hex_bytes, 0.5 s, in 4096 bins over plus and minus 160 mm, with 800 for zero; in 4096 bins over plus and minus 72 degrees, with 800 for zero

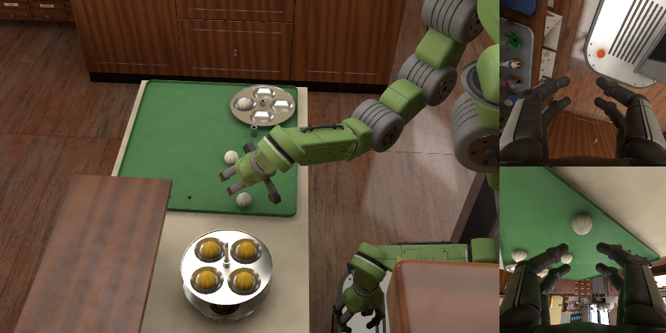R -15 989 954, -32 82 47, -83 0 -56, 41, tips 19 -28 146, 18 28 147, -18 29 147, -18 -29 147. L 279 1329 782, 0 100 0, 97 0 22, 39, tips 18 27 147, 18 -27 147, -18 -27 147, -18 27 147. Base. Camera 1889, 0 71 71, 100 -1 0

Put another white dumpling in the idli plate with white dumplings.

86B7FA8A8800800800AD5800800800800800800800800800800800800800800800800800800B04800800800800800800800800800800800800800800800
